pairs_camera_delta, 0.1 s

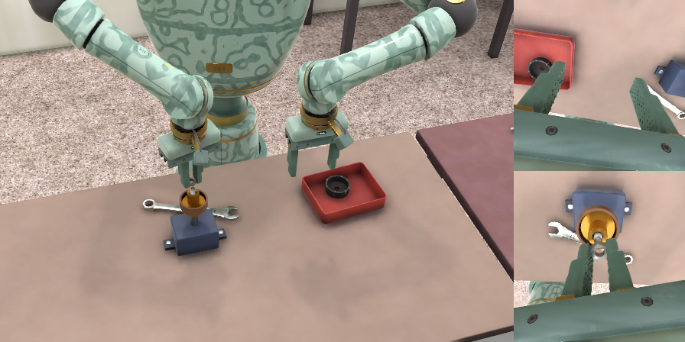R -131 15 1417, -3 71 70, -85 35 -40, 16. L 110 -10 1416, -3 72 69, -96 18 -23, 73. Base. Camera 1192, 3 -72 -70

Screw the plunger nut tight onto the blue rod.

R: position x=+2 y=+7 z=+6 rotation rx=+0.1 ry=-2.2 rz=-2.1 grip=-16 | L: position x=+1 y=+1 z=+0 rotation rx=+0.0 ry=+0.3 rz=-0.3 | base forward=+0 left=+0 turn_left=+0.0
